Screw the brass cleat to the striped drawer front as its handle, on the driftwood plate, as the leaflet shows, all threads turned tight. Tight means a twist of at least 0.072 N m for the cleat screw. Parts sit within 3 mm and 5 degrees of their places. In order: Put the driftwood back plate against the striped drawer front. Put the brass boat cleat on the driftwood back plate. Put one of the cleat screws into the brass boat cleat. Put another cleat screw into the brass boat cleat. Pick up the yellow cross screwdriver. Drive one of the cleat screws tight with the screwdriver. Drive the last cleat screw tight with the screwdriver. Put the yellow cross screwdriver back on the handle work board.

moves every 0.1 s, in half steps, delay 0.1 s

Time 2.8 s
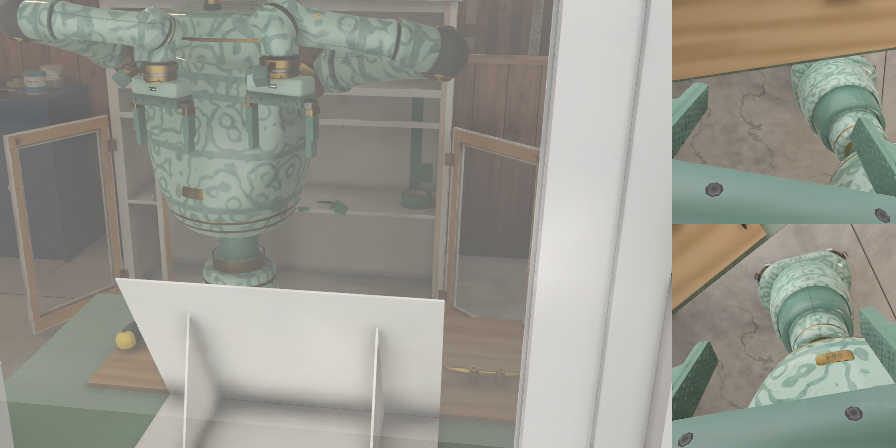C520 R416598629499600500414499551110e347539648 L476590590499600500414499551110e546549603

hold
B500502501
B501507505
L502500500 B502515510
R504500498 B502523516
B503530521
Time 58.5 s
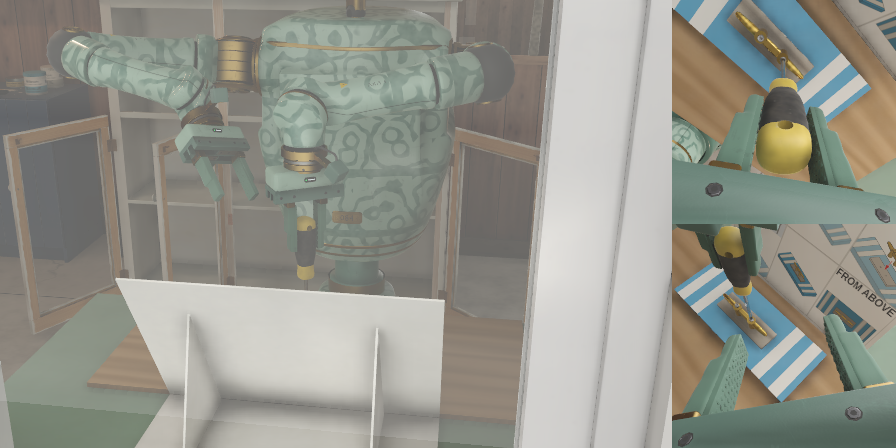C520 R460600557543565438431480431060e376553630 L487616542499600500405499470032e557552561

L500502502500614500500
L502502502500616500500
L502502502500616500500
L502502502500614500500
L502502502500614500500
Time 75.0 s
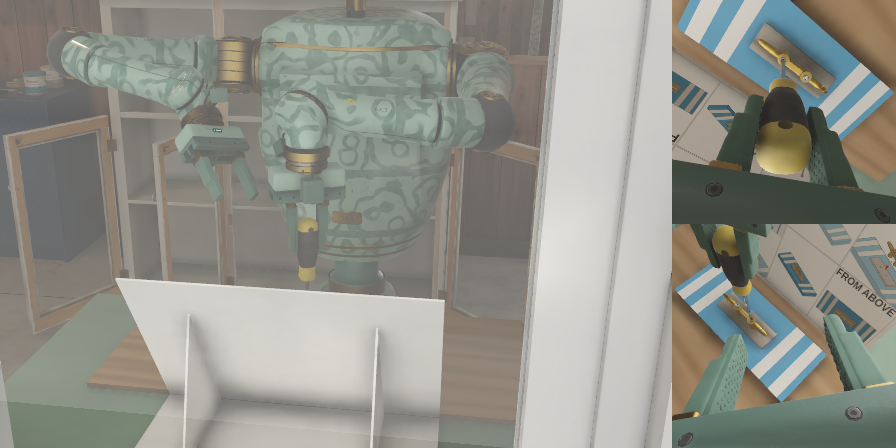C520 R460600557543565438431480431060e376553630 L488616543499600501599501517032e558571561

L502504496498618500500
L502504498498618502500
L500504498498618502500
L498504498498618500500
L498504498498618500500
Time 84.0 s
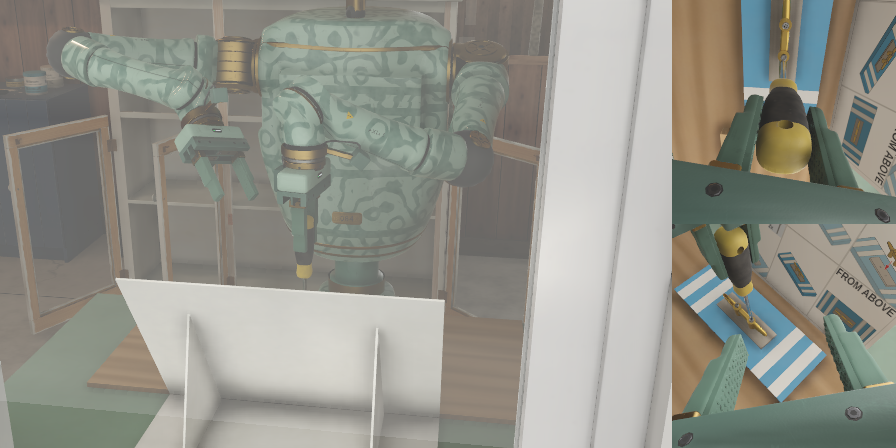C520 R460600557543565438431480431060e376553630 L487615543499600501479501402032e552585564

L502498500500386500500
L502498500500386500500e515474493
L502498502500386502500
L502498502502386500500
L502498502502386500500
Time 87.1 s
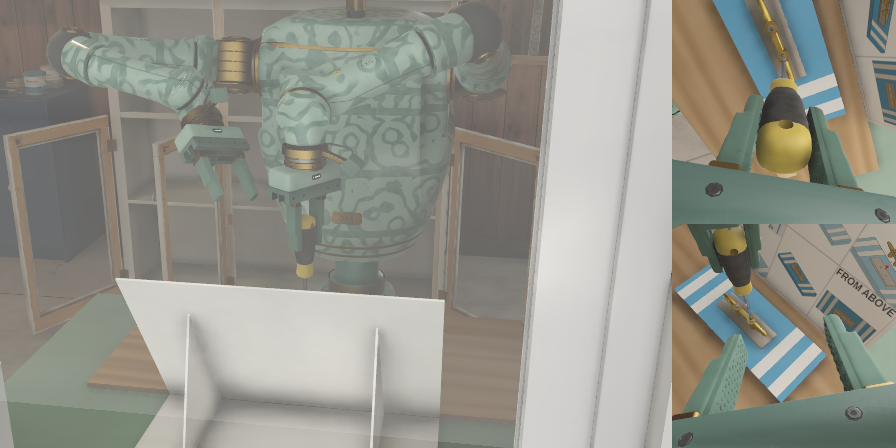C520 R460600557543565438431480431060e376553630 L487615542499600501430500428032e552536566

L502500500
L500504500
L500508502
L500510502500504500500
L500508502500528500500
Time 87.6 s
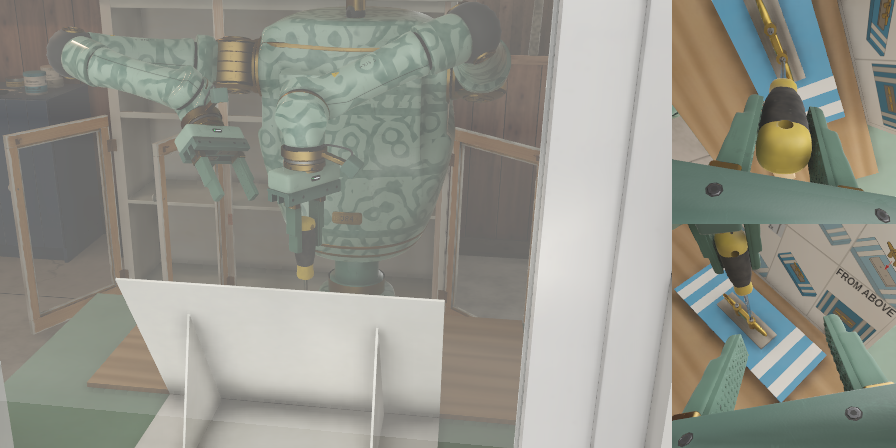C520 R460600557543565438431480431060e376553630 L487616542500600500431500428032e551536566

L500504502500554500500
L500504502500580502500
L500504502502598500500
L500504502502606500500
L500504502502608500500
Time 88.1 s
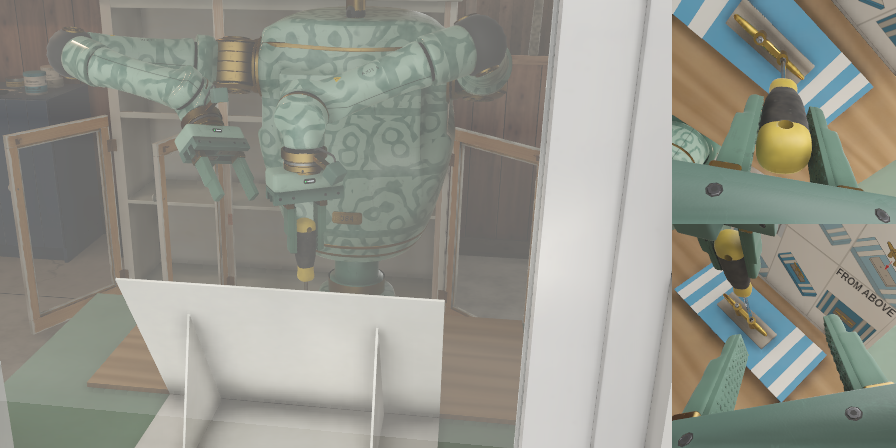C520 R460600557543565438431480431060e376553630 L487617542500600499404500473032e554542564

L502504502502608500500
L502504502500608500500
L502504502500608500500
L502504502500608500500
L502504502500608498500
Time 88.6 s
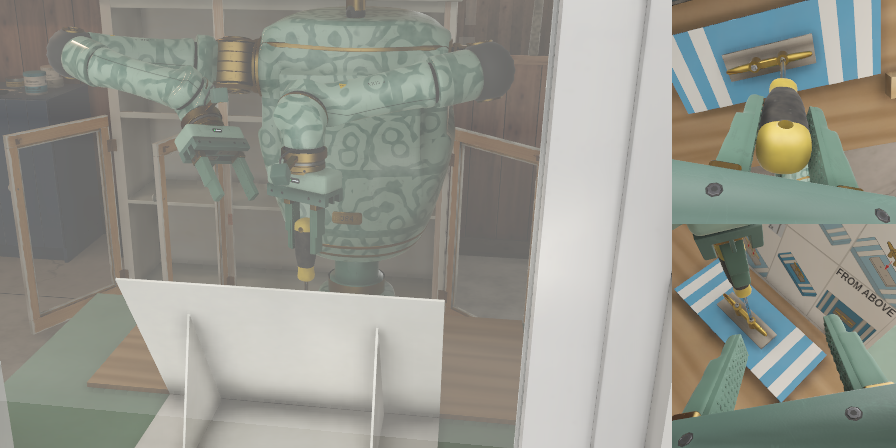C520 R460600557543565438431480431060e376553630 L487617543499600500424500565032e557551561

L504504502500608498500
L504504500500608498500
L504504500500606498500
L504504500500608498500
L504504498500604498500
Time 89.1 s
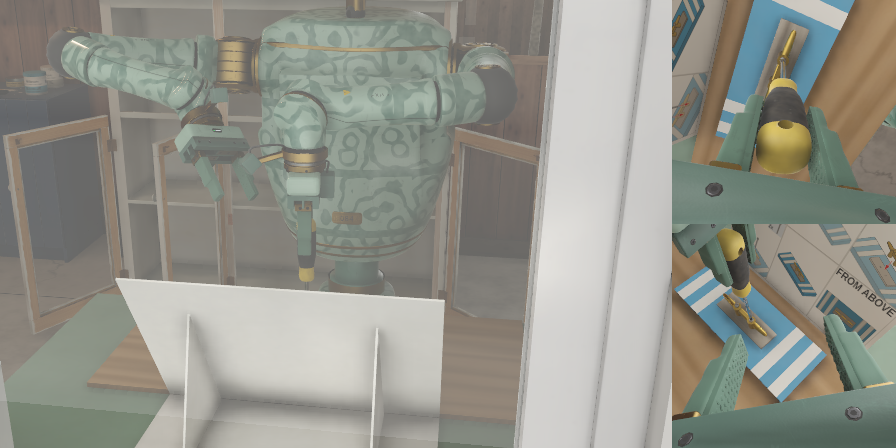C520 R460600557543565438431480431060e376553630 L487617543499600500510500599032e558560560

L504502498500580498500
L504502498498552498500
L502502500498526498500
hold
hold
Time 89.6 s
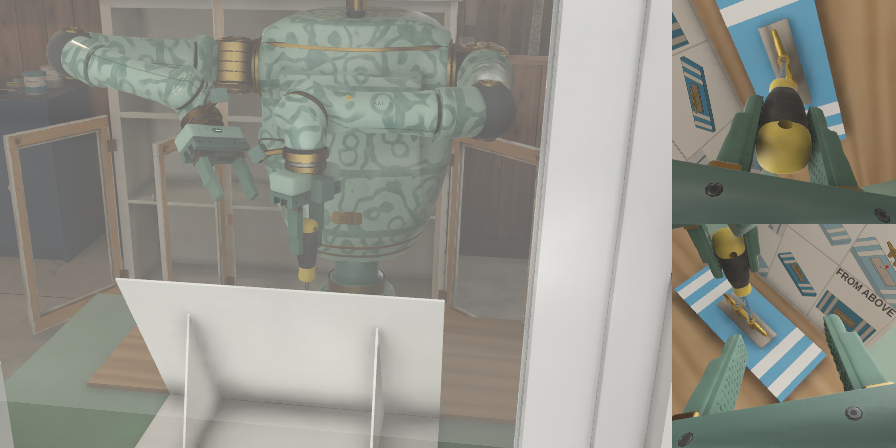C520 R460600557543565438431480431060e376553630 L487617543499600501566500575032e558565560

hold
L504502498498524500500
L504502498498548500500
L502502498498564498500
L502502498498570498500
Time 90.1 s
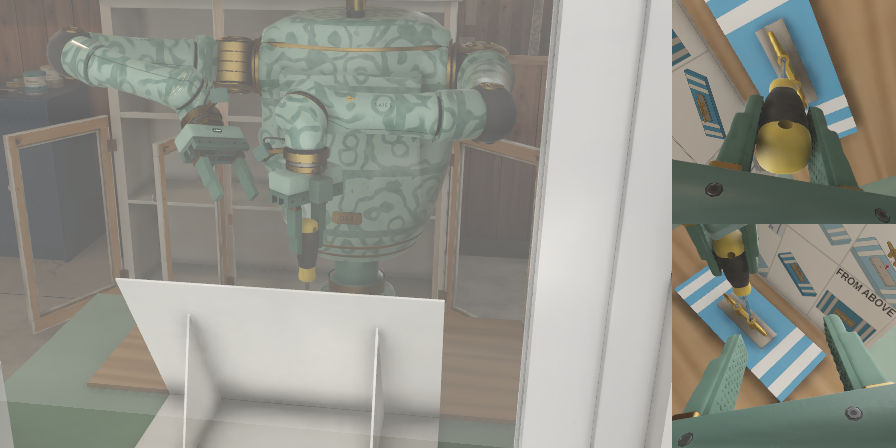C520 R460600557543565438431480431060e376553630 L488617543498600501578501563032e559567560

L502502498498574498500
L502502498498576500500
L502502498498576500500
L502502498498576500500
L502502498496576500500
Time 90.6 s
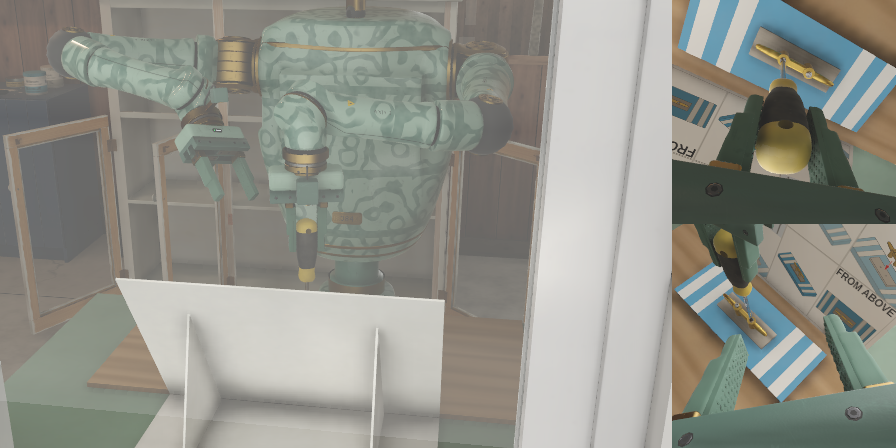C520 R460600557543565438431480431060e376553630 L488617543499600501600501496032e557573561

L500502498496574500500
L500502498498558500500
L500502498498540500500
L500502498498522500500
hold
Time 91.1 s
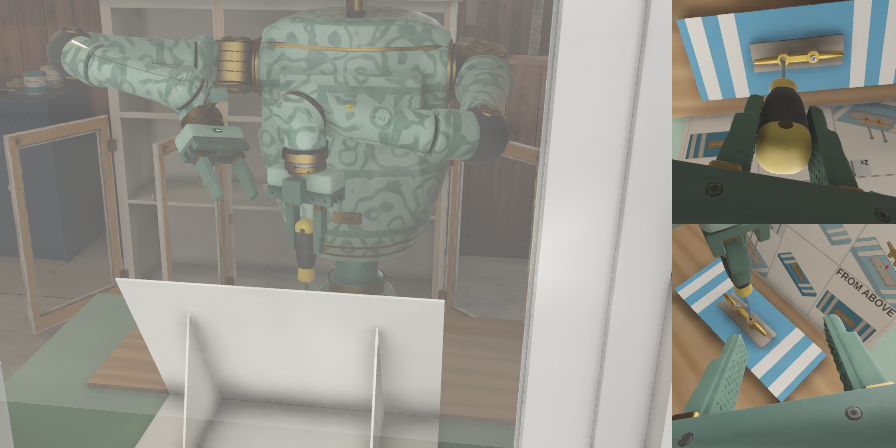C520 R460600557543565438431480431060e376553630 L488617543500600501588501452032e556576561

hold
L500502498498494502500
L502498498498484502500
L500492500496482500500
L500484500496482500500
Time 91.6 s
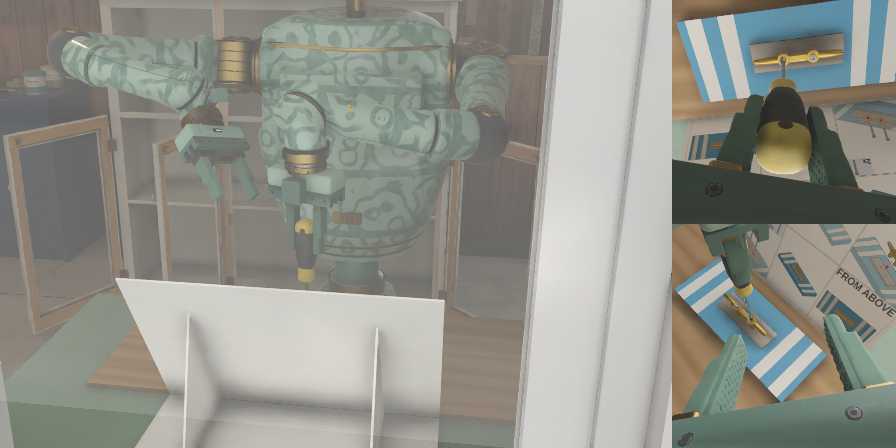C520 R460600557543565438431480431060e376553630 L488617543499600501589501455032e557575561

L502484498498470500500
L506490501500454500500
L508494499500432500500
L510494501500412500500
L512494501500400500500
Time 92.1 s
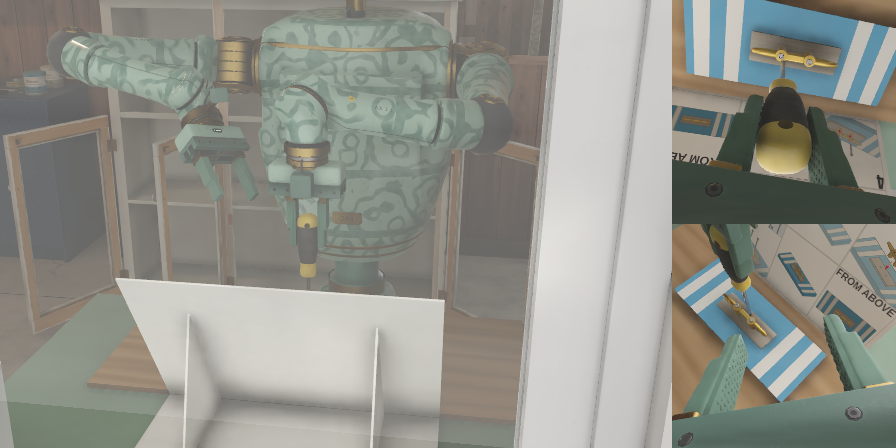C520 R460600557543565438431480431060e376553630 L489614542500600500599500488032e558570560

L512492499500394500500
L512492499500392500500
L512492499500392500500
L512494499500392500500
L512494499500392500500
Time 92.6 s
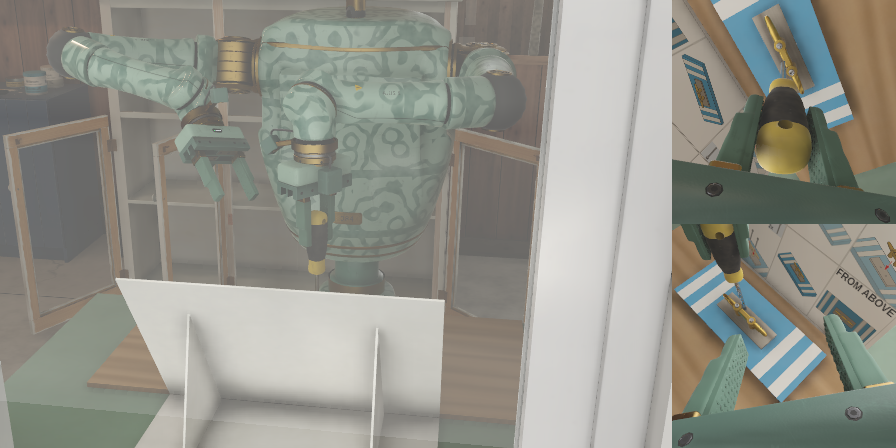C520 R460600557543565438431480431060e376553630 L492613542500600500567500574032e562560560

L512494499500392500500
L512492499500392500500
L512492501500392500500
L512492499500394500500
L512494499500398500500
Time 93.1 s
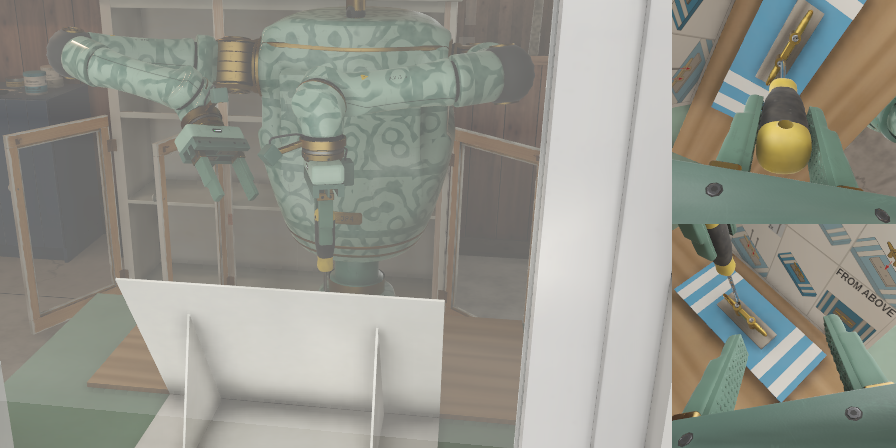C520 R460600557543565438431480431060e376553630 L495612541500600500474500597032e564550561

L512494499500408500500
L508494501500430500500
L504496500500452500500
L502498502500476500500
hold
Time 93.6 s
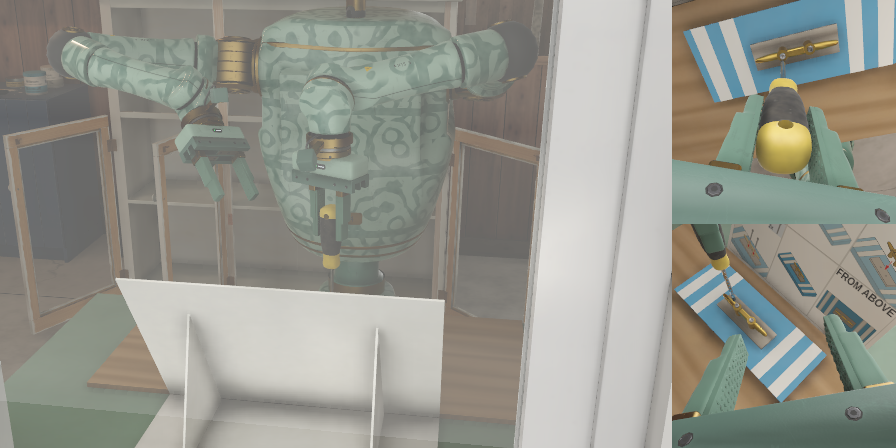C520 R460600557543565438431480431060e376553630 L497611541500600500416500555032e565543562

hold
hold
L502508500498500500500
L502516498
L502520500
L502518500500498502500
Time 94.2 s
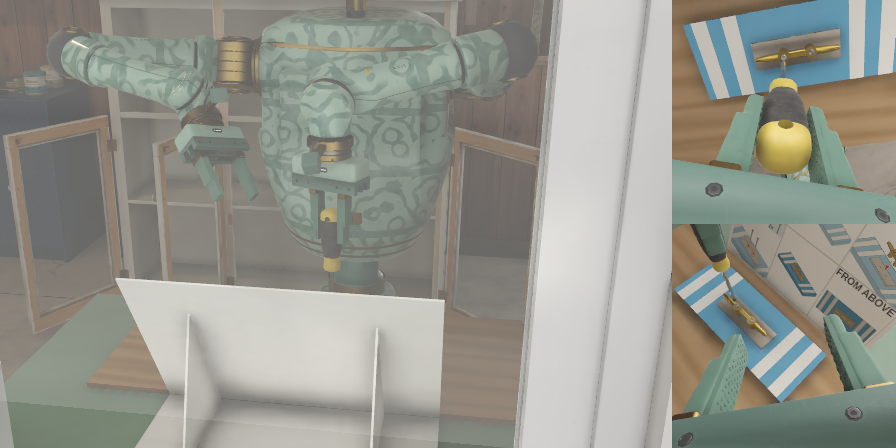C520 R460600557543565438431480431060e376553630 L497612541500600500415500552032e565543562

L502516502
L500512502500504500500
L500506502500528500500
L502506502500556498500
L502504500500584498500
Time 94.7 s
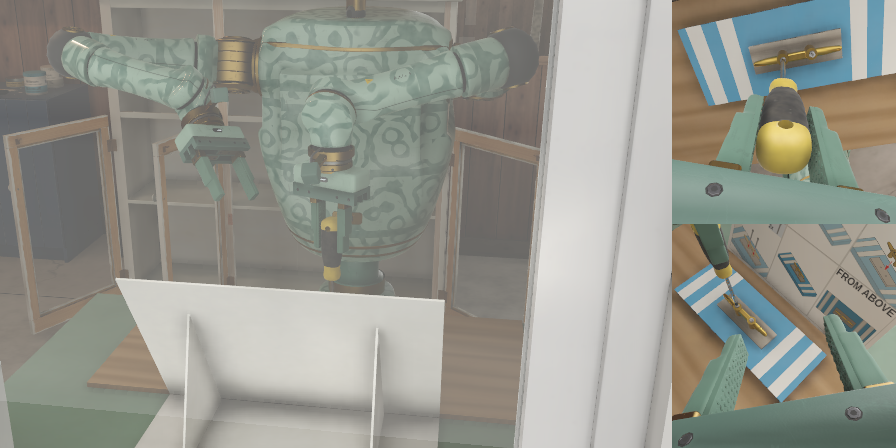C520 R460600557543565438431480431060e376553630 L497616541499600499419500558032e566546561

L502504500500604498500
L504504500500614498500
L504504500500616498500
L504504500500616498500
L504504498498616498500
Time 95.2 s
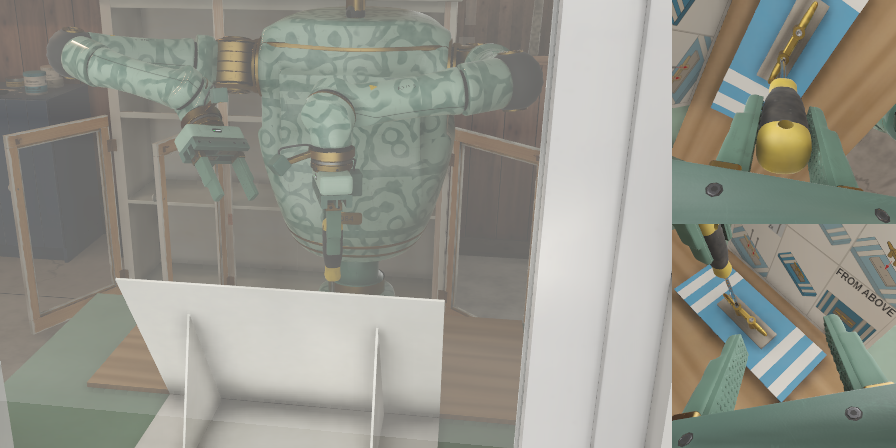C520 R460600557543565438431480431060e376553630 L497616541499600500496500600032e568555560

L504504498498616498500
L504504498498618498500
L504504496498616498500
L504504496498616498500
L502504496496616498500
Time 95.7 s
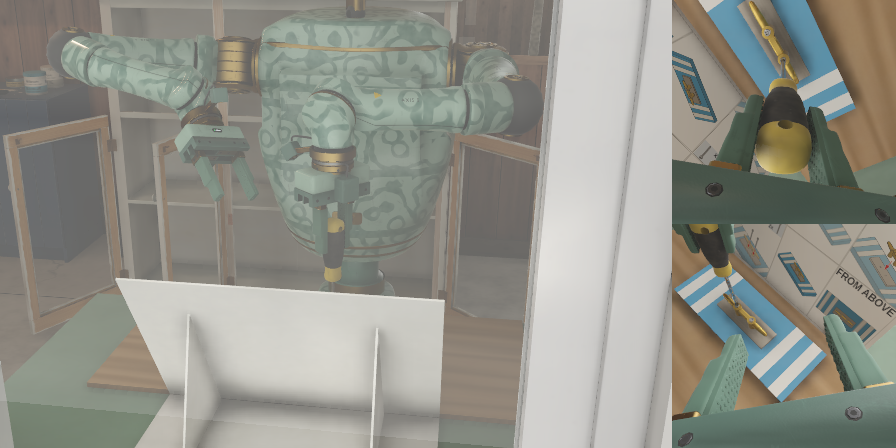C520 R460600557543565438431480431060e376553630 L498616541499600501585500553032e568564559

L502504496496616500500
L502504496496616500500
L500504496496618500500e492544505
L498504496496618500500
L498504496498616500500
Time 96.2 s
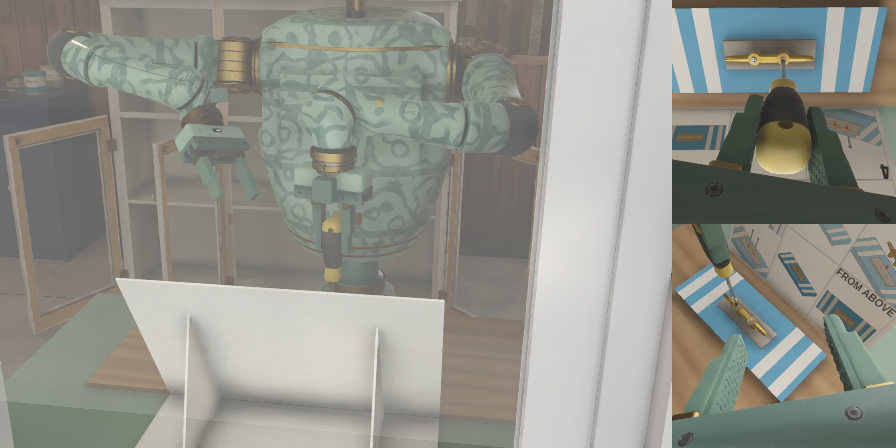C520 R460600557543565438431480431060e376553630 L498616541500600501588501452032e567573560

L498504496498616500500
L498504496498616502500
L500504498498616502500e489548513
L498504498498616502500
L498504500498616502500
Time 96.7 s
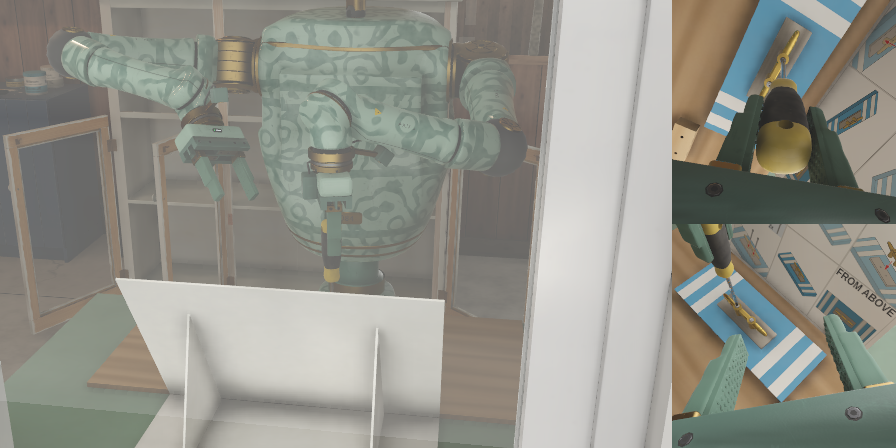C520 R460600557543565438431480431060e376553630 L498616541500600501502501400032e564582562

L498504500498612502500
L498506500498586502500
L498504500500552502500
L498498500498516502500e487526511
L500492500498482502500
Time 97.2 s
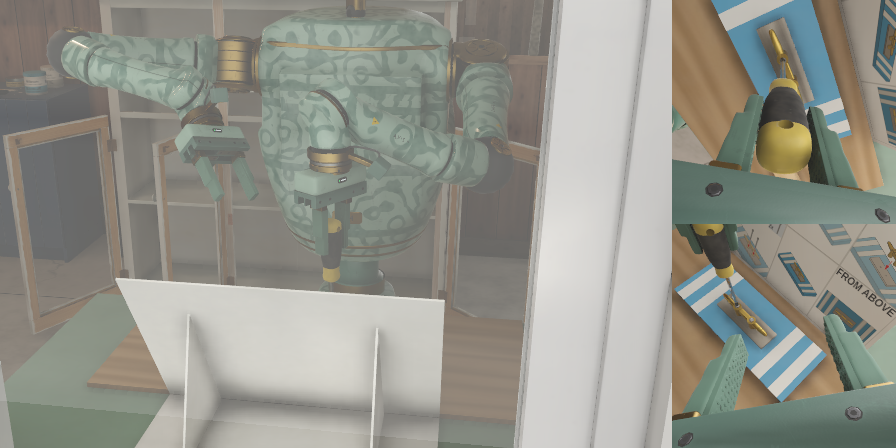C520 R460600557543565438431480431060e376553630 L497616541501600500428501430032e559589565

L502488500498440504500
L502488500498406504500e523460484
L502494500500390502500e523456484
L502496500500386502500
L502498500500386502500
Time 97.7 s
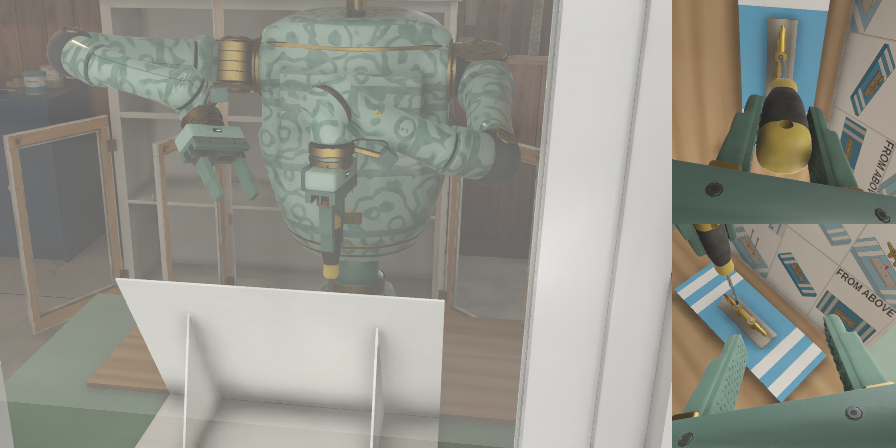C520 R460600557543565438431480431060e376553630 L498614540500600499479499402032e563584563

L502498500500386502500
L502498502500386500500
L502498502500386500500e510468495
L502498502500386502500
L502498502500386502500
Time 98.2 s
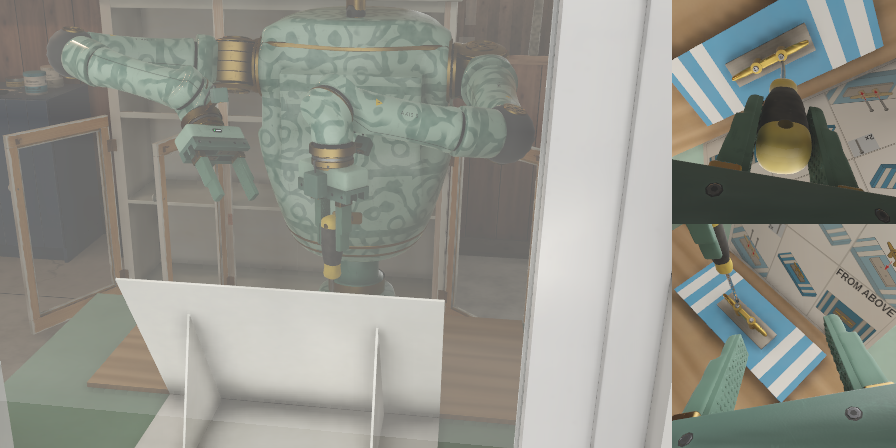C520 R460600557543565438431480431060e376553630 L498614540500600499574500433032e566574560

L502498502500386502500e506474497
L500498502500386500500
L500500504500386500500
L500496502500388502500
L500498502500386502500
